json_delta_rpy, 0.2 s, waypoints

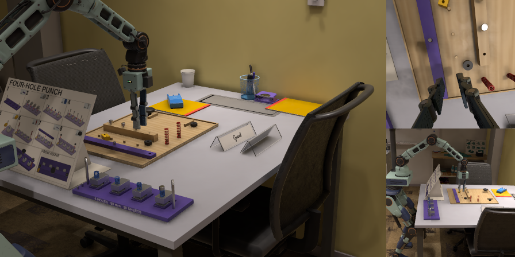R 613 -67 115, -2 -1 -100, 98 19 -2, 28. Base. Camera -712 -1403 762, 72 60 -34, 63 -78 -2

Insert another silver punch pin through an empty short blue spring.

{"arm": {"position": {"x": 39.2, "y": 49.2, "z": -2.9}, "rotation": {"roll": 0.3, "pitch": -0.7, "yaw": 2.3}}, "base": {"forward": 0.0, "left": -0.1, "turn_left": 0.0}}
